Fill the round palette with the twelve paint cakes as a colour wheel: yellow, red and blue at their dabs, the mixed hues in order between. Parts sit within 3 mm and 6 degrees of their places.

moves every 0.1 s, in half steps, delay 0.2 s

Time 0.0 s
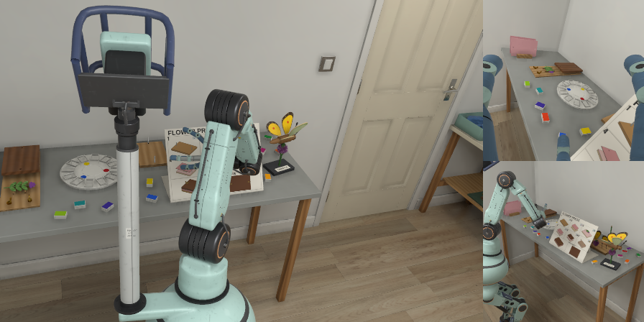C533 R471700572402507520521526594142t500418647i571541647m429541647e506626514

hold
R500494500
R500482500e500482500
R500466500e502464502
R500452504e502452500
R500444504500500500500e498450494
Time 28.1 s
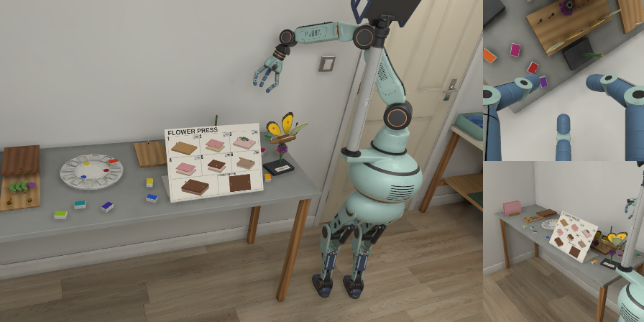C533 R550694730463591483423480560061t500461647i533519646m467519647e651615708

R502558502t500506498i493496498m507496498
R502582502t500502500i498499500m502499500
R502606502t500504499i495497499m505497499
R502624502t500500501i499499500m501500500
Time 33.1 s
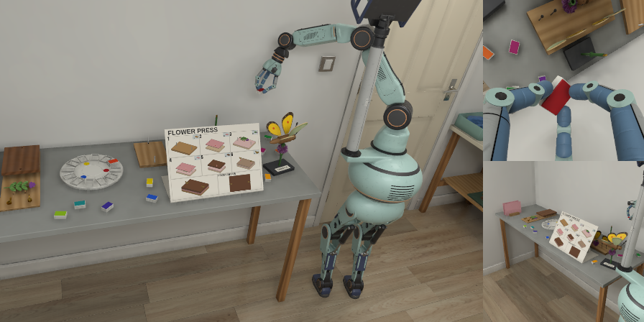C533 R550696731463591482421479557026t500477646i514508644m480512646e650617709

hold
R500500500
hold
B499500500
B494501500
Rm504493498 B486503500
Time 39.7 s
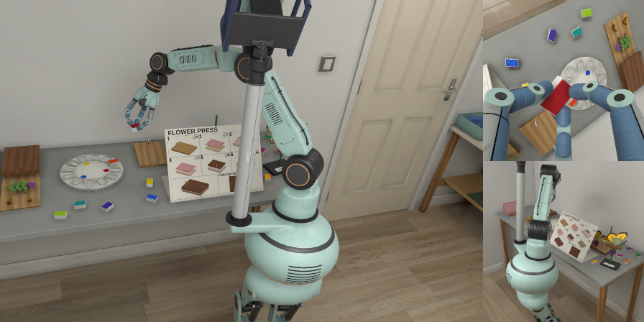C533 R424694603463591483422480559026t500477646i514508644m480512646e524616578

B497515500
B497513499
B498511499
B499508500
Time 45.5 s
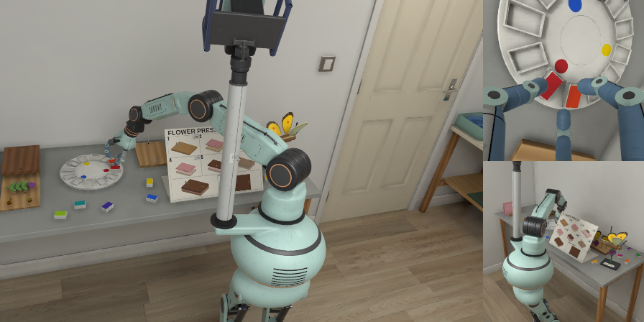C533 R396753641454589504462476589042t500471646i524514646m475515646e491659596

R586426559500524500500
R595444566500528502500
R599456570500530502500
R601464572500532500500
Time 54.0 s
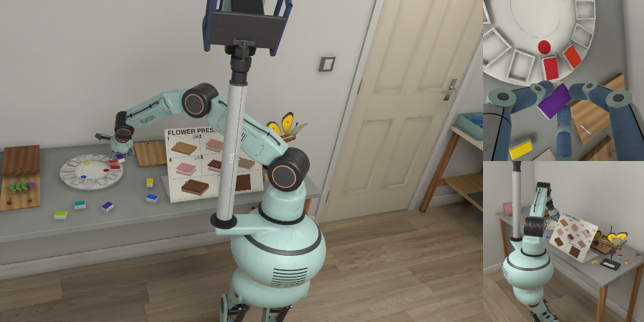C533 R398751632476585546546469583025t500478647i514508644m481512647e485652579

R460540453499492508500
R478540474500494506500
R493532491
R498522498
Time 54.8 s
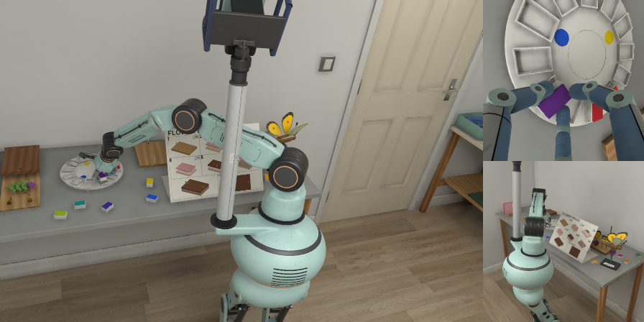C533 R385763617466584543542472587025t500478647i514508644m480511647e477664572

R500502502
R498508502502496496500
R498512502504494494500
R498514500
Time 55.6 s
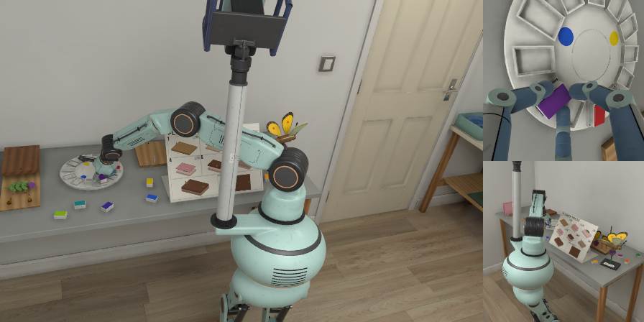C533 R385767618467584544539470587025t500478647i514508644m480511647e476667572

R502504496
R502504498
hold
hold
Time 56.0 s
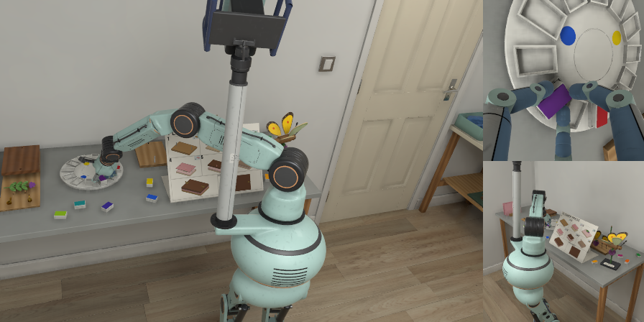C533 R385768617467583544539470587025t500478647i514508644m480511647e476668572

R500500500
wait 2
Rt500503499m503497499
R500498500t500499500m501500500
R500496500t500498500i502501500m498501500
R500494500t500496500i504502500m496502500
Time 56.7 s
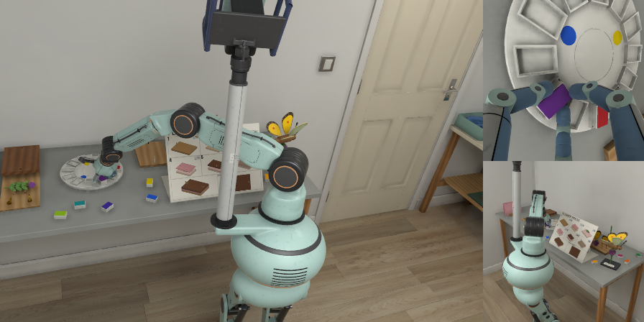C533 R385768617467584544539470587025t500478647i514508644m480512647e476668572

R500490500t500493500i508505501m493503500
R502482502i509505502m495502500
R513472517500506498500t500497500m498501500
R527464534500514496500i505503501
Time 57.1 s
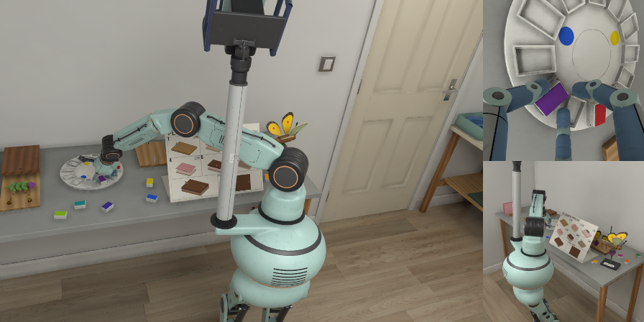C533 R385766618467584544539470587037t500472647i519511645m475514647e476667572

R550458556500522494500
R568454575501528490500
R584456585501532488500
R590462583501532488500
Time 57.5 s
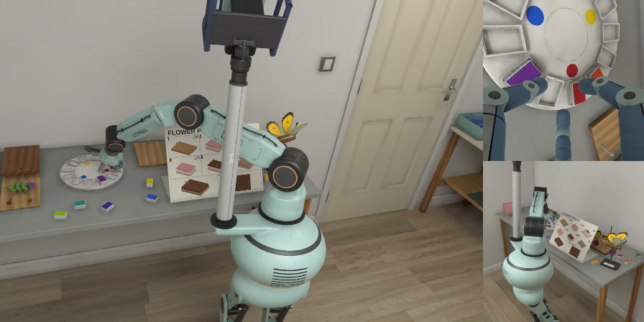C533 R393758627475584548548468582043t500470647i525515646m474514647e479661575

R592464581501530488500
R594468577501530488500
R598468578503530486500
R601472574501528486500
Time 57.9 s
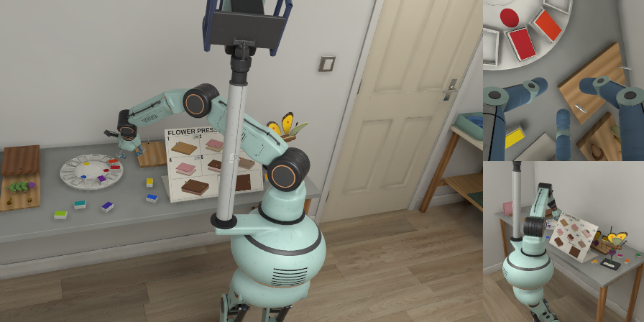C533 R413750645493585552562463569043t500470647i525515646m474514647e485653582

R603474572501526488500
R605478570501526488500
R605478566501526488500
R607480564499528488500
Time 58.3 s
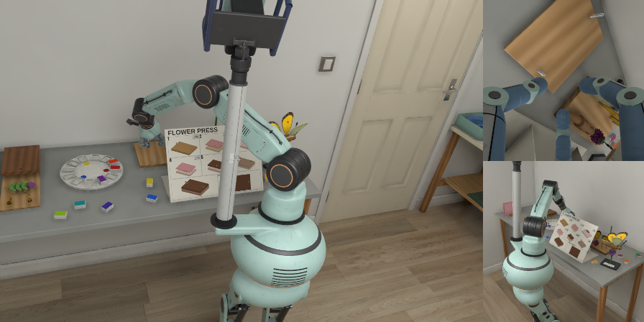C533 R436744661511585552571457555043t500470647i525515646m474514647e493647590

R610480563499526490500
R611482563499524492500
R610484559501524492500
R612486557500524494500
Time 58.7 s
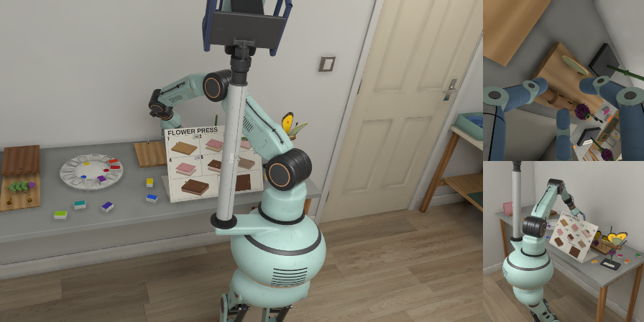C533 R460739675527584547577452541043t500470647i525515646m474514647e501644598

R612486555498524496500
R616486553498526496500
R616490551500526498500
R618490551500526500500
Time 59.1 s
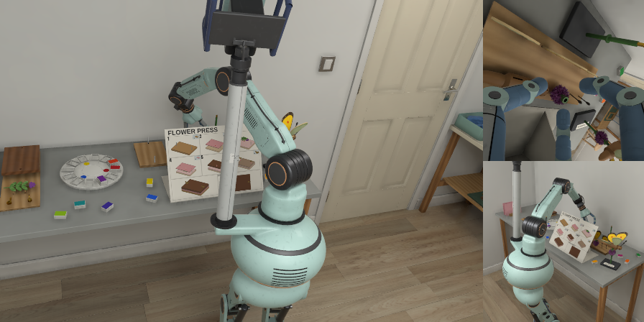C533 R488736688540583539582449525043t500470647i525515646m474514647e513640607

R617490549502524504500
R619490547504524506500
R621490545506524506500
R621490547507526509500
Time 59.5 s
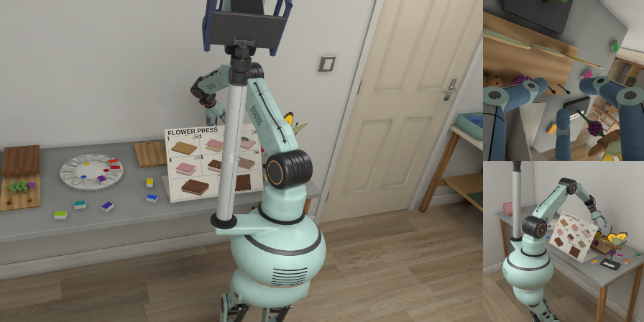C533 R511734697544584533586451510043t500470647i525515646m474514647e522639612

R621488547509526513500
R619488545511526513500
R621488545515528515500
R619490545517528517500
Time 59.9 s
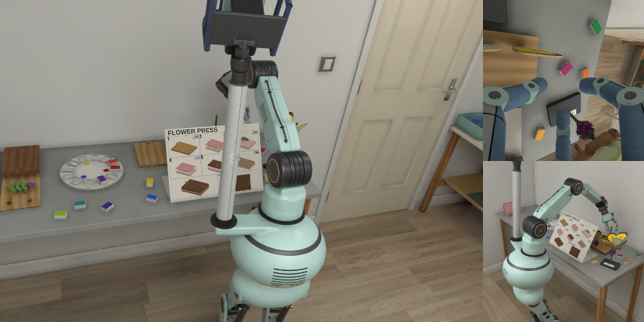C533 R537732707543585529590458491043t500470647i525515646m474514647e536637617

R605500542519524517500
R588520535519520514500
R549552520512512507500
R513578507504504502500
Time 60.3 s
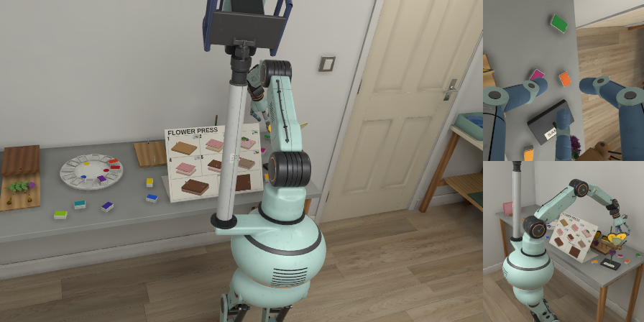C533 R561731717538587532591472468043t500470647i525515646m474514647e549636620

R500590502
R498588500
R500580498
R498572498
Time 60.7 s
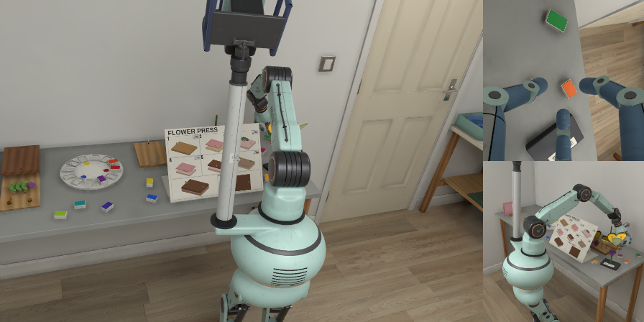C533 R565748718537587533590475464043t500470647i525515646m474514647e552644625

R498558500
R500540500
R500522500
hold
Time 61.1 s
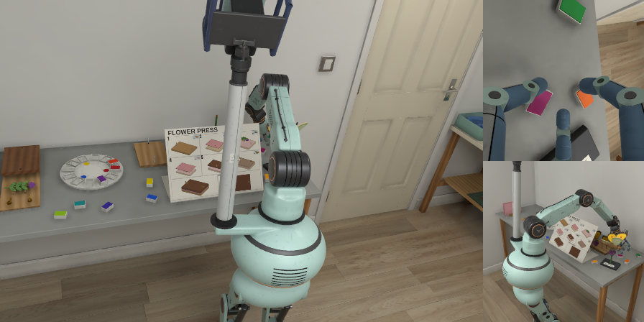C533 R565762718537587533590475464043t500470647i525515646m474514647e551653629

hold
hold
R498506494t500498499i502501500m498502499
R497514488
R493524481t500498500m498501500
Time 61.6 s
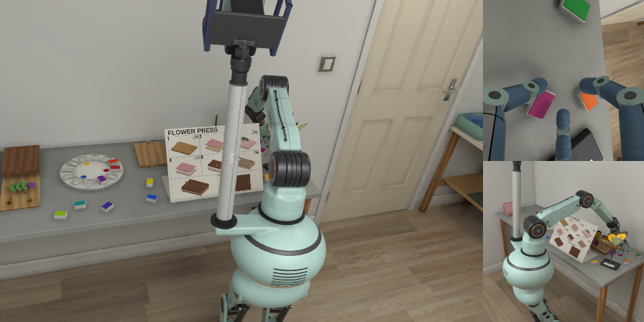C533 R565764718537587533590475464043t500470647i525515646m474514647e551655630

R492532479500498500500
R495530488
R498524494
R500512500
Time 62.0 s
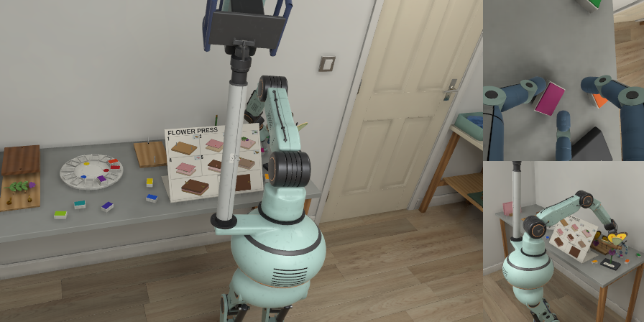C533 R564769714537587534590475465048t500468647i527516646m472516647e550655630

hold
hold
hold
Rt500512500i490494500m510494500
Rt500504499i497498499m504498499
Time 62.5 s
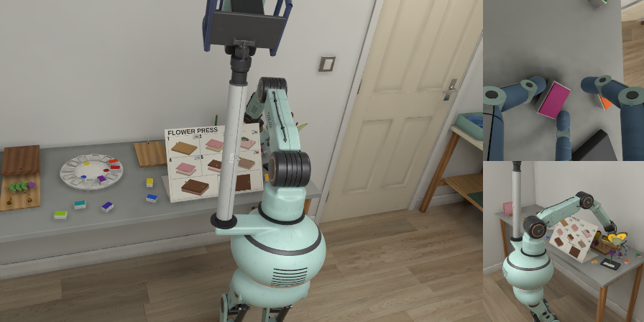C533 R564772714537587534590475465048t500468647i527516646m472516647e550657631

Rt500504500i497498500m504498500
Rt500505500i496498500m505497500
Rt500504500i497498501m504498500
Rt500505500i496498500m505497500
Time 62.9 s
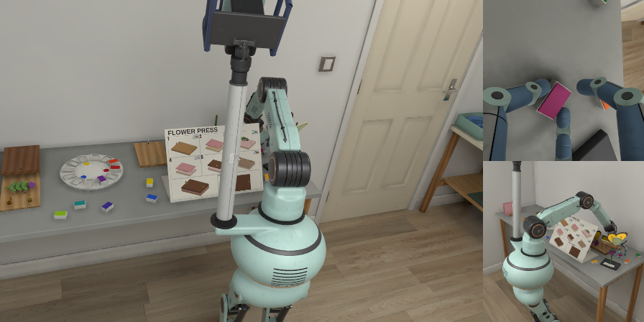C533 R564772714537587534590475465037t500474647i523513646m477513647e550657631

Rt500503499i499499499m503497498
Rt500506497i495497497m507495496
R500494500
R500484500t500507498i496497499m507494497
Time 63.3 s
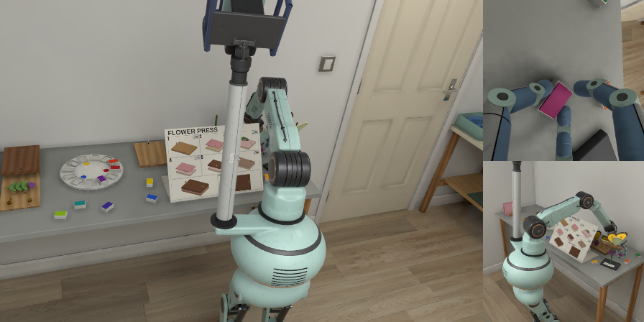C533 R564772714537587534590475465030t500477647i519511646m480513647e550657631

R500466500
R500446500
R500426498
R498404498
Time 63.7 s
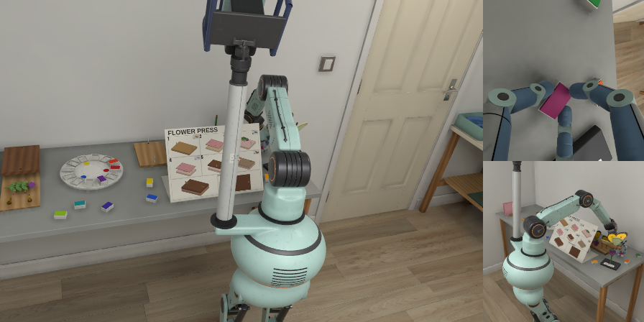C533 R564764714537586534590475465025t500478647i515508644m481513647e550652629

R478400496500496500500
R444404492498490500500t500505498m506492498
R411422487498482500500
R389446481500474500500
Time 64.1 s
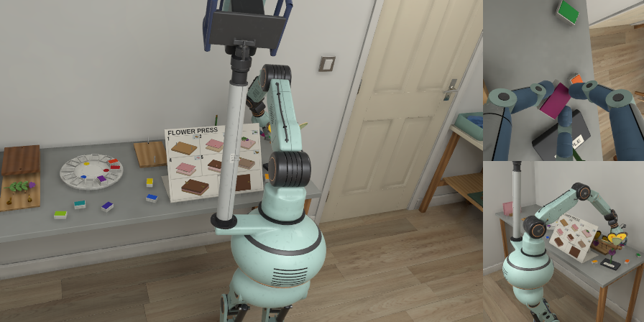C533 R558744714536587535592475469025t500479647i514508644m481513647e549639622

R381468477500468500500
R378476474500464500500
R378482471500464500500
R376488466498464500500
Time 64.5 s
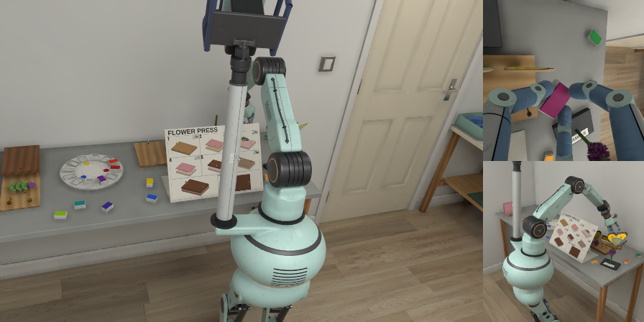C533 R536735710528586541596475487025t500478647i514508644m481513647e542633616

R378490465500464500500
R381494461500466502500
R381496459500466502500
R381498457500464500500
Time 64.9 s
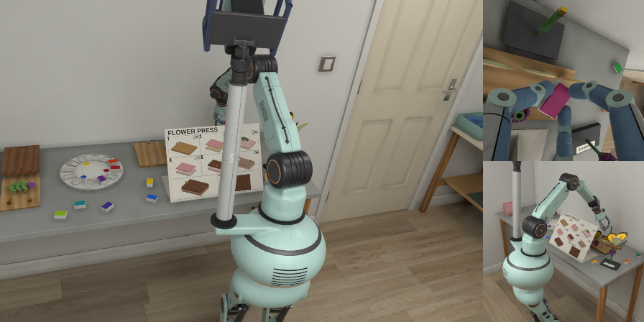C533 R509733703517586548596474513025t500478647i514508644m481513647e533629610

R383498453500464500500
R384500449498466502500
R388502445498466502500
R388504443500466500500i500501500m505492497
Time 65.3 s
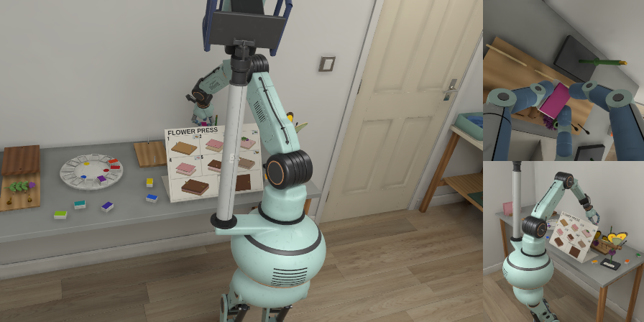C533 R483732693504586550589474538025t500478647i514508644m481513647e524629604

R388506441500466500500
R390508439500464502500
R391508433500464502500
R393508432500464502500
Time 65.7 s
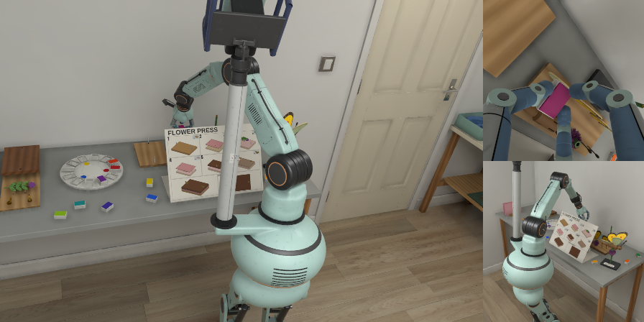C533 R455733678489587549574474562026t500478647i514508645m480512647e514630598

R393512428500464500500
R397516426500466500500
R399516426500466502500
R404518424498464502500
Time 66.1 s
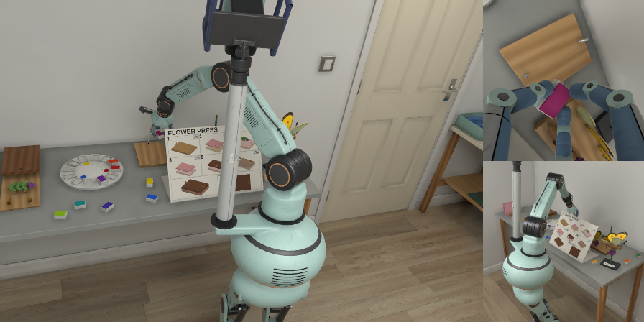C533 R434735665479586545558474577026t500478647i514508645m480512647e507633594

R406522421500464500500
R408528419500464500500
R410536417500464502500
R416544421500468502500
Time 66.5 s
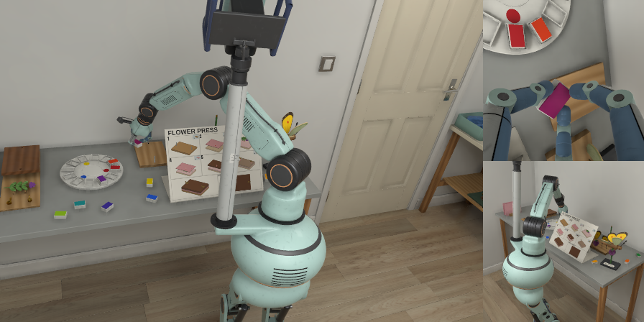C533 R412740647468587538536474590026t500478647i514508645m480512647e498638589

R429558430500474500500
R444572444500482500500
R467570465498492502500m506492496
R485556485
